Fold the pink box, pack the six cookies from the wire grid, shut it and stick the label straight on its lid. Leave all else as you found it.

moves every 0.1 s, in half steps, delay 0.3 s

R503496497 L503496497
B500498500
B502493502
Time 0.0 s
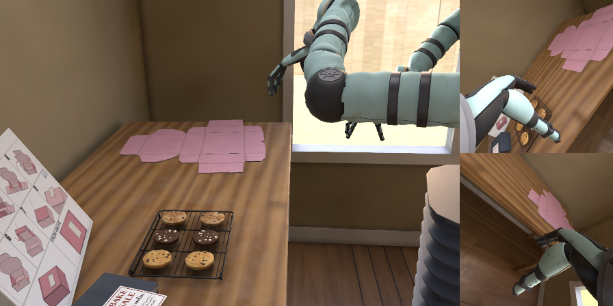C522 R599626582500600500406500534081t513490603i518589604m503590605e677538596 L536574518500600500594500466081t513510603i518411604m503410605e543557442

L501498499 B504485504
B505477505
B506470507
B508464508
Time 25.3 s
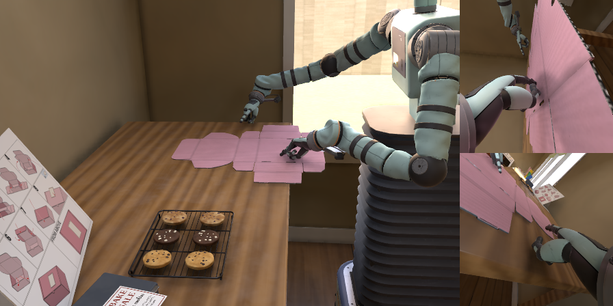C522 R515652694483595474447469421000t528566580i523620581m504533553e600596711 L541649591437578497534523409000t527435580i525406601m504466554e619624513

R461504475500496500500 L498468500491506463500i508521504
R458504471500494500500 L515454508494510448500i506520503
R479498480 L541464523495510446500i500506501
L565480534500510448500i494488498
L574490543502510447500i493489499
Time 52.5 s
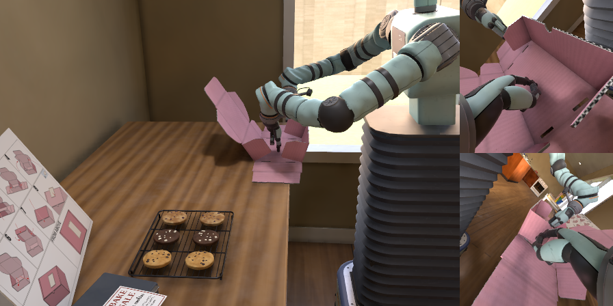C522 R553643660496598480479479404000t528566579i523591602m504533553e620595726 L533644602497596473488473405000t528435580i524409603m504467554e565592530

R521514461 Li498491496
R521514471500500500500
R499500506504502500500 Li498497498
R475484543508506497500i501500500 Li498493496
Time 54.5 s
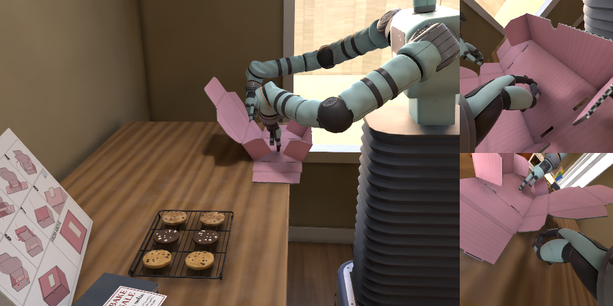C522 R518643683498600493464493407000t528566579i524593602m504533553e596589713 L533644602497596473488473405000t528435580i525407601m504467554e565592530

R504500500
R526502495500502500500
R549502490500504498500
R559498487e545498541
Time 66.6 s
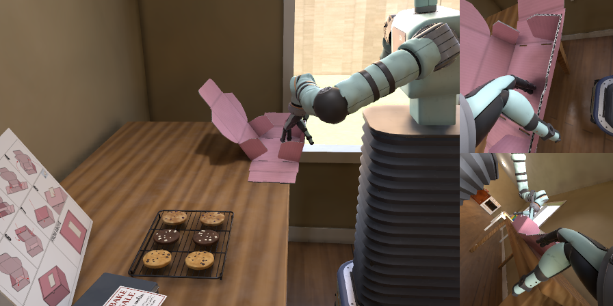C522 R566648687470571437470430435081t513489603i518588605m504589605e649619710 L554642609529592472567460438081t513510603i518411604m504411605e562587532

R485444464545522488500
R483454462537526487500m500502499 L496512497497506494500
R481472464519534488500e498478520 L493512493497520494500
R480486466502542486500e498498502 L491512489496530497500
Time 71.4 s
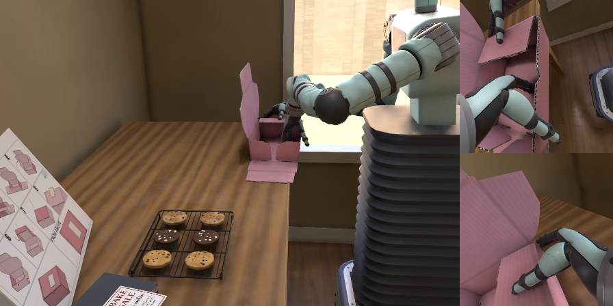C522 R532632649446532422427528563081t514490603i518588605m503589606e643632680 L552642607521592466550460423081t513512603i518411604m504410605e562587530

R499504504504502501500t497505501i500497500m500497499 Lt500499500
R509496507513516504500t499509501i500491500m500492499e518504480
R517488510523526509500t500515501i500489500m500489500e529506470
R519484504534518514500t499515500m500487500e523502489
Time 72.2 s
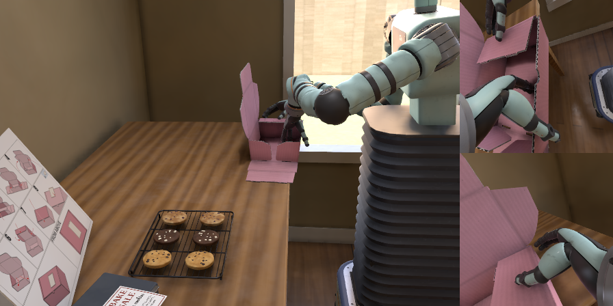C522 R535629650434539436435513575063t515501604i517576605m503578605e648633676 L552642607521592466550460423081t513511603i518411604m504410605e562587531

R496494482546460484500t498511499i500494500
R496498480541458477500t499522496i500485498m500493499
R496498482539458473500t500528492i500481496m500490498
R496500482538456469500t497491501i500504500m500501500
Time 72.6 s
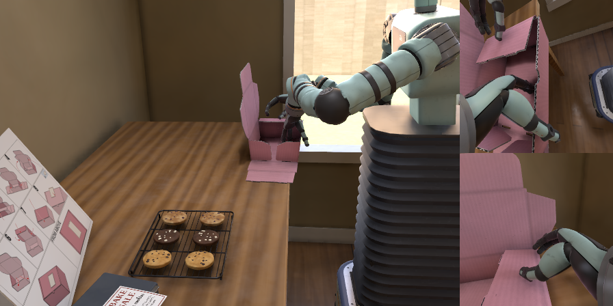C522 R537626647446563445421484559040t515514604i517567605m503567605e642630688 L552642607521592466550460423081t513510603i518411604m503410605e562587531

R498502482538452467500t497479503e407442544
R498500484538450467500t498478504m500506502 Lm496484497
R499498492538448469500t499488501m500505502
R501498496537444475500
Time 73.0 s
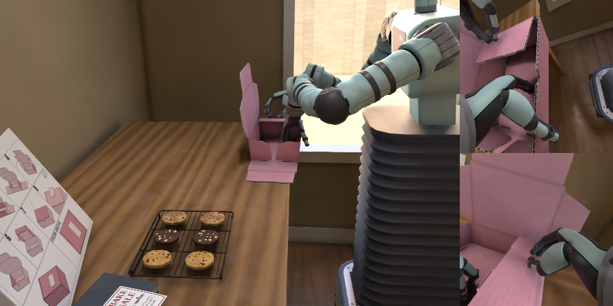C522 R538627643478586455404489526018t514528602i517557604m503562604e625621700 L552642607521592466550460423081t513510603i518411604m503411605e562587531

R504498500534440482500t500499500
R506498503529434492500t500501500
R511500505522430501500m501501501
R513504506514428514500e510498513
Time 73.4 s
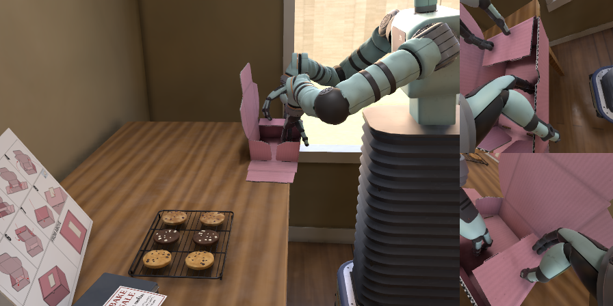C522 R539627642509598480401506486042t512512604i517565605m503567605e607608706 L552642607521592467550460423081t513510603i518411604m503411606e562587531

R513508510503432524500m501500501e536518516 Lm496483496
R513512510486448530500m500499501
R511518509476462531500
R509522505477466523500m500499500
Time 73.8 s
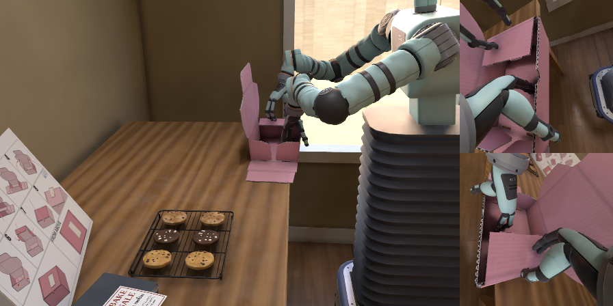C522 R542627644508600501421507439041t513513604i517565605m504568606e603602709 L552642607521592467550461423081t513510603i518411604m503411606e562587530

R504524500483464512500m500499500
R498524496498468500500m501498499 Lm496483495
R495524493511476493500
R497524492521482489500
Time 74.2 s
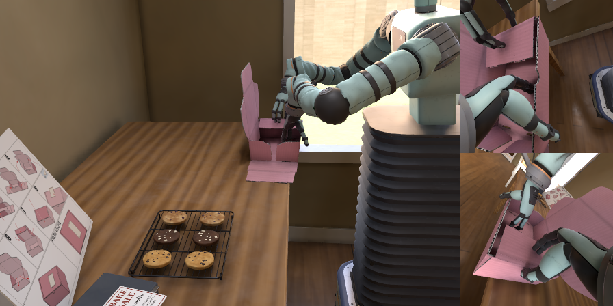C522 R544630645490598486445483418041t512513604i517565605m503567606e615608712 L552642607521592467550460423081t513510603i518411604m503411606e562587530

R497520492525488489500
R498512496517494492500t501502500
Rm499498501
Rt501503500i500499500m499499500
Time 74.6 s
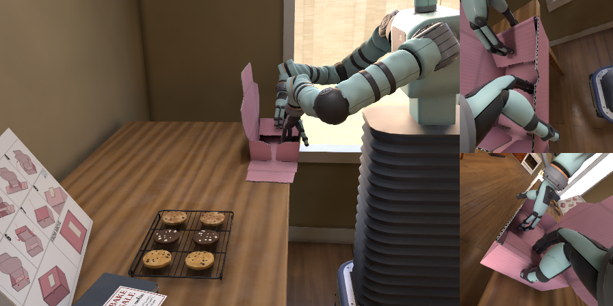C522 R543635644495600491459490409041t512512604i517565605m504566605e611606711 L552642607521592467550460423081t513510603i518411604m503411605e562587530

Rt501508499i500496500m499498500
hold
Ri500496500
Rt501508499i500497499m500497499
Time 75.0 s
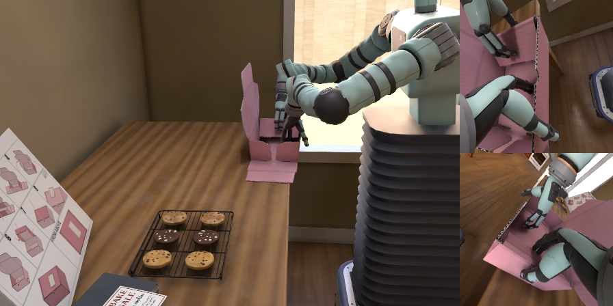C522 R543636644499600499462498408041t512512604i517565605m504566605e607604711 L552642607521592467550460423081t513510603i518411604m503410605e562587530

Rt501507500i500498500
Rt501505500i500499500m500497500 Lm496483496
Rt500504500i500501500m500498500
Rt500503500i500501500
hold
Rt500502500m500499500
Ri500501500
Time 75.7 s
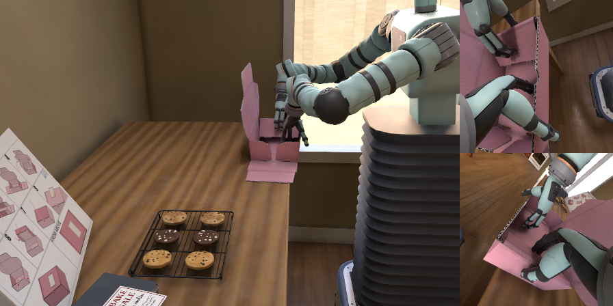C522 R543636644499600499462498408038t512513605i517562605m504566605e607604711 L552642607521592466550460423081t513510603i518411604m503410605e562587530

hold
hold
hold
hold
Lm496482496
Rt501502500
hold
hold
hold
Rt500502500
hold
Lm496482495
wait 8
Lm496482494
hold
hold
hold
hold
hold
Lm496483496
hold
hold
hold
hold
hold
hold
hold
Lm495483497
hold
R498510500502494498500t501509499i500496500m500497500
R495526505502484498500
R497532506502478500500
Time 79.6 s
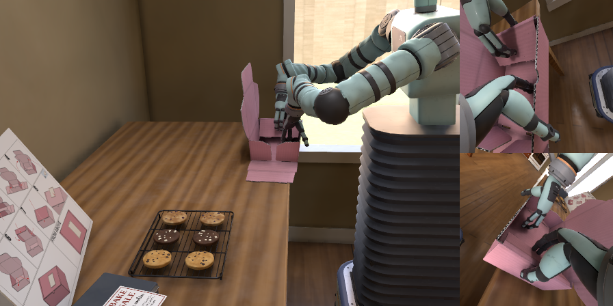C522 R543636644499600499461498408040t512512605i517563605m504566605e607604711 L552642607521592466550460423081t513510603i518411604m503410605e562587530

R501532506502478500500t500508499i500497500m500497500 Lm496483495
R503524506502482500500t500508499i500495499m500496499
R503512506500486500500t500508499i500494499
R503504506500492500500t500509499i500493499m500496500 Lm496482495
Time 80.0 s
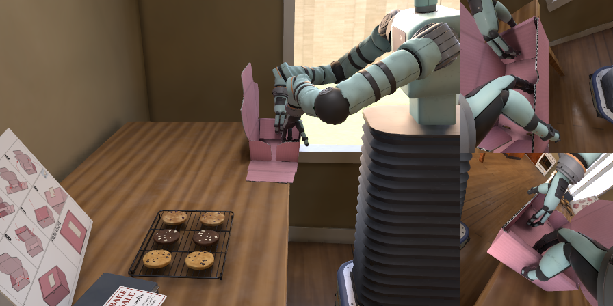C522 R543640645500600500471500404033t513516604i517560605m504563605e606604709 L552642607521592467550461423081t513510603i518411604m503410606e562587530

R503500506t500508499i500493499m500497500
R503498508t501509498i500492498m500496499
R501496508t501510498i500490498m500495499
R501496508t501510498i500488497m500494499
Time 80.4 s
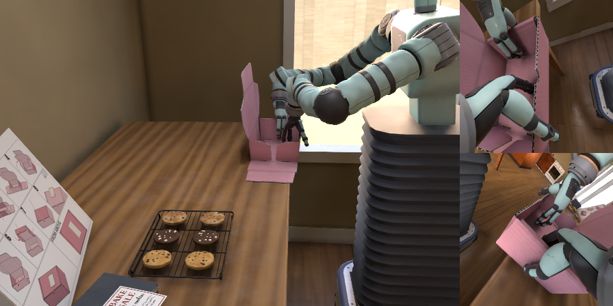C522 R544644646500600500481500402025t513521604i517557604m504560604e606604709 L552642607521592467550461423081t513510603i518411604m503411606e562587530

R501496508t501510497i500486496
Rt501510497i500485496m500493498
Rt501511496
Rt501511496i499485495m500493497
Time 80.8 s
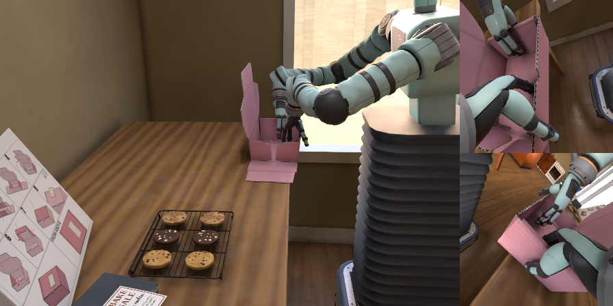C522 R544643647500600500481500402019t513526604i518558605m504558605e606604710 L552642607521592467550461423081t513510603i518411604m504410605e562587530

R500496504t501514495i499484494m500492497 Lm495484496
Rt501515495i499484494
Rt501515495i500484495m500493498 Lm495485496
Rt502516494i500485495
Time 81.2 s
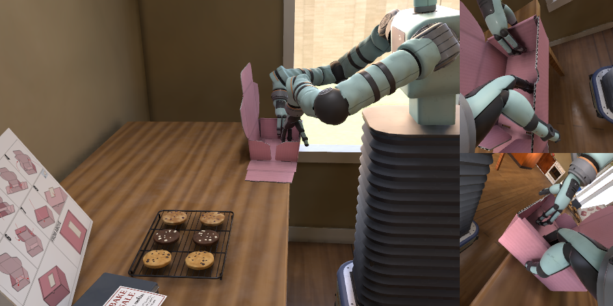C522 R544643648500600500481500402016t513527603i518555605m503556605e607604710 L552642607521592467550461423081t513510603i518411604m504409605e562587530

Rt502516494m500495499
R500496498t502518493i499487495m500496499
Rt502519492i499486494m501495499
Rt502521491i499485494m501494499
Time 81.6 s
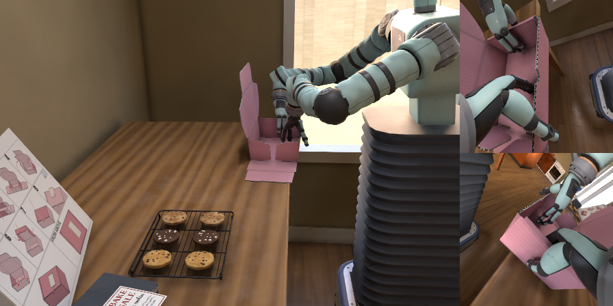C522 R544643649500600500481500402005t513531603i518548603m503549603e607604710 L552642607521592467550461423081t513510603i518411604m503410605e562587530

Rt503523490i499484493m501494498 Lm495485496
Rt503524489i498483492m500493497
Rt503526487i497482491m500492496
hold
Rt504528486i501480491m500491496 Lm496486496
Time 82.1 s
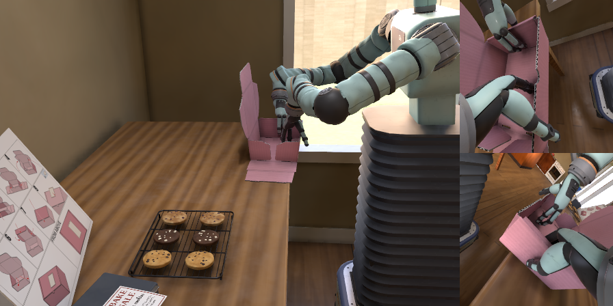C522 R544643649500600500481500402004t513531603i519547604m504548604e607604710 L552642607521592467550461423081t513510603i518411604m503410605e562587530

hold
Rt504530485i498480490 Lm496486497
Rt505531483i499479488m501491495
hold
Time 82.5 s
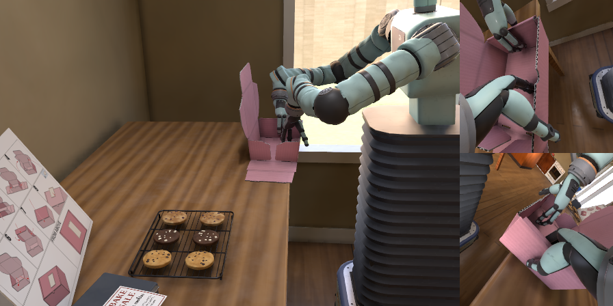C522 R544643649500600500481500402003t513531603i518547604m504547604e607604710 L552642607521592467550460423081t513510603i518411604m503410605e562587530

Rt505532482i499478487m501490494
hold
Rt505533481m499489494 Lm496487498
hold
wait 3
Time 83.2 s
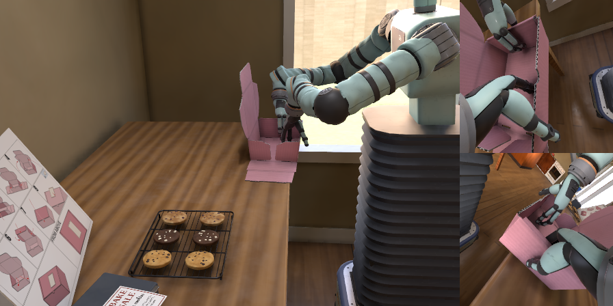C522 R544643649500600500481500402003t513531604i517546604m505547603e607604710 L552642607521592467550460423081t513510603i518411604m503410605e562587530

hold
hold
hold
hold
Lm496488498
hold
hold
hold
hold
Lm497488498
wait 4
Rt502520492i500487495m502493497
Rt500502500i500499500m500499500
Rt500499500i500501500m500501500 Lm496489498
R500492498t500499500i499501500m499501500
R500470498t500499499i499502499m499502499
R500444500t500498499i500502499m499502499
R500428500t500492500i500509500m500509500e484470514 Lm496489499
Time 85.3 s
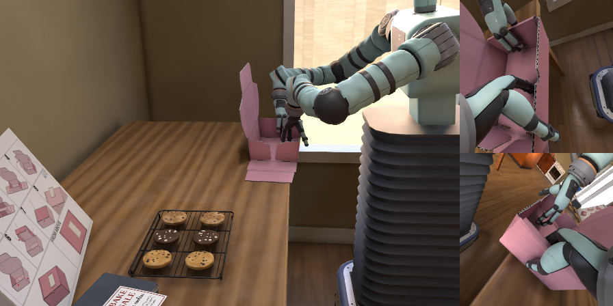C522 R544643648500600500481500402006t512529604i517548605m502548604e607604710 L552642607521592467550461423081t513510603i518411604m504410605e562587530

R500426502t501487500i501515500m501514501
R501450522506500497500t501487501i501514501m501514502
R501476540510500497500m502509501
R502498530508500497500
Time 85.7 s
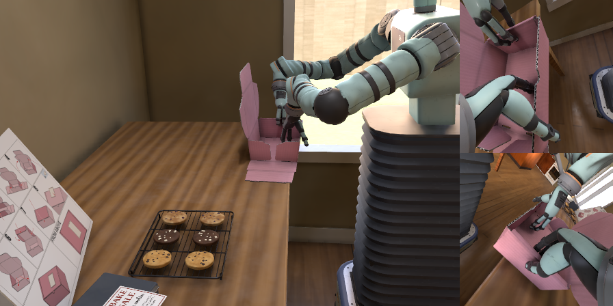C522 R544633649499600500481500402013t512526604i517551604m501552603e605599713 L552642607521592467550461423081t513510603i518411604m503410605e562587530

R499514512
R498520502
R500518498 Lm497488498
R500518500
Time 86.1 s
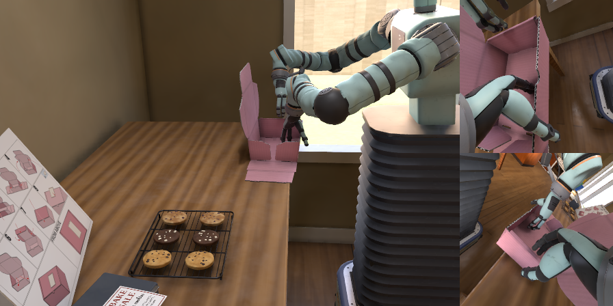C522 R545626655501600505481505402039t513514605i518565605m503565605e604593717 L552642607521592467550461423081t513510603i518411604m503410606e562587530

Ri500502501m500501501
Ri500503501 Lm497490497
Ri500504501
Rm501502501
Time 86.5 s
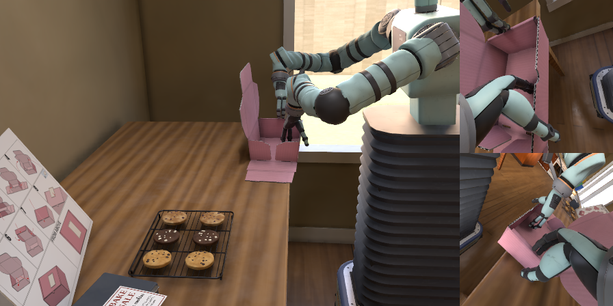C522 R545628655501600504481504402039t513513605i518563604m503565604e604594717 L552642607521592467550461423081t513510603i518411604m503409606e562587531

Ri500505501 Lm497491498
Ri500505502m501503502 Lm497491499
Ri500505502
R500518502i500505502
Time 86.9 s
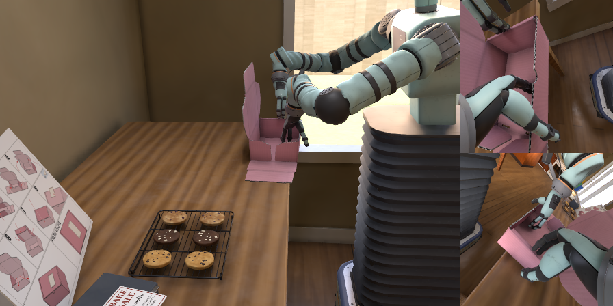C522 R545628655501600504481504402038t513513605i518563604m503564605e605594717 L552642607521592467550461423081t513510603i518411604m503409605e562587530

Ri500506501
Lm497492500
Rm500502500
hold
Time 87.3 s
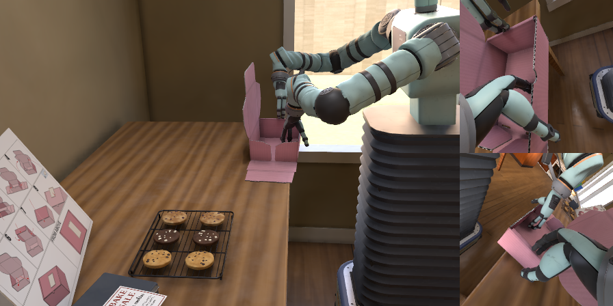C522 R545628655501600503481503402039t513513605i518564606m504565606e605594717 L552642607521592467550461423081t513510603i518411604m503409604e562587531

Ri500506500m500502500
Lm498492499
Ri501507500
hold
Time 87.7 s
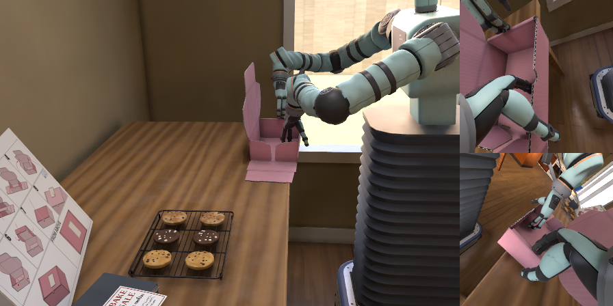C522 R545628655500600503481503402040t513513605i518565606m504566606e605594717 L552642607521592467550461423081t513510603i518411604m503410605e562587531

hold
Rm499501501
hold
Lm498492500
hold
hold
Ri501507501
Lm498493499
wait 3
Ri501508501
Rm499500502
hold
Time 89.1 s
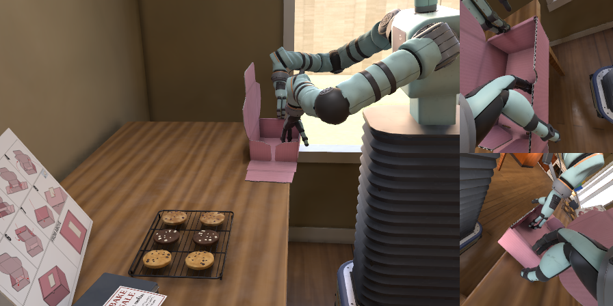C522 R545628655500600503481503402040t513513605i518565605m503566605e605594717 L552642607521592467550461423081t513510603i518411604m503410605e562587531

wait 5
Ri502509501m499500501 Lm498494499
hold
hold
hold
Ri501509500
hold
Ri501510500
Lm498494500
Rm500501500
hold
Lm498494501
hold
hold
